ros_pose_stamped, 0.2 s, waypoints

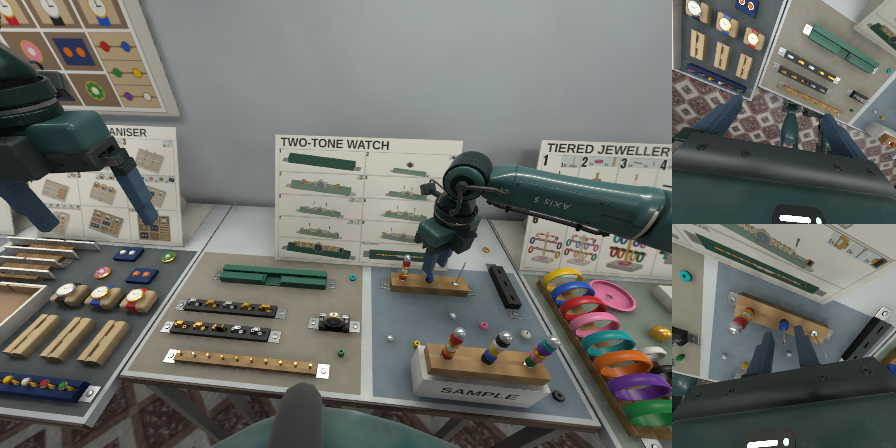R 451 -255 81, 1 0 -100, 38 -92 1, 29. L 403 259 289, 1 0 -100, 0 -100 0, 110. Base. Camera 114 -10 492, 76 -9 -64, -11 -99 0
right_pose: {position: {x: 0.4506, y: -0.2546, z: 0.0811}, orientation: {x: 0.981, y: 0.196, z: 0.005, w: 0.003}}
right_gripper: {position: 0.0290}
left_pose: {position: {x: 0.4029, y: 0.2592, z: 0.2893}, orientation: {x: -1.000, y: 0.000, z: -0.004, w: 0.002}}
left_gripper: {position: 0.1100}
base: {forward: 0.0000, left: 0.0000, turn_left: 0.000}

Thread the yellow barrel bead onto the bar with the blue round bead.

right_pose: {position: {x: 0.4452, y: -0.2508, z: 0.1142}, orientation: {x: 0.951, y: 0.310, z: 0.019, w: -0.001}}
base: {forward: -0.0002, left: 0.0001, turn_left: 0.000}
